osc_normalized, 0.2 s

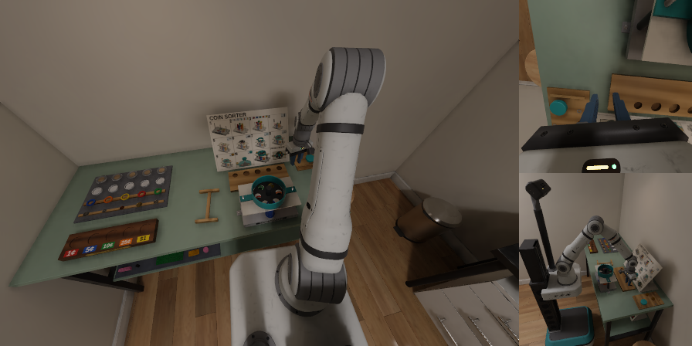R 549 -118 130, -1 0 -100, -26 97 0, 26. Base. Camera -1 139 748, 63 -9 -77, -14 -99 0

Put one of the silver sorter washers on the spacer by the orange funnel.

[0.248, -0.143, -0.119, 0.003, -0.001, 0.087, 0.52, 0.000, 0.000, 0.000]
